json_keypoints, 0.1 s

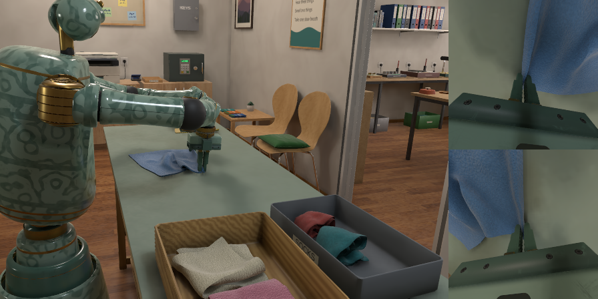R 517 25 15, -7 3 -100, 100 -3 -7, 6. L 548 277 15, -5 1 -100, -99 13 5, 6. Base. Camera 148 -1268 469, 32 91 -28, 95 -32 2
{"right": {"points": [525.7, 21.3, 134.7, 504.6, 25.0, 15.9, 530.2, 24.2, 14.1]}, "left": {"points": [554.3, 275.4, 134.7, 535.3, 278.7, 15.6, 560.7, 275.4, 14.2]}, "base": [0.0, 0.0, 0.000]}

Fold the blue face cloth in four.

{"right": {"points": [524.0, 21.3, 133.0, 502.1, 24.8, 14.3, 528.7, 24.0, 12.4]}, "left": {"points": [551.3, 275.9, 131.0, 531.0, 279.4, 12.1, 557.6, 275.9, 10.4]}}
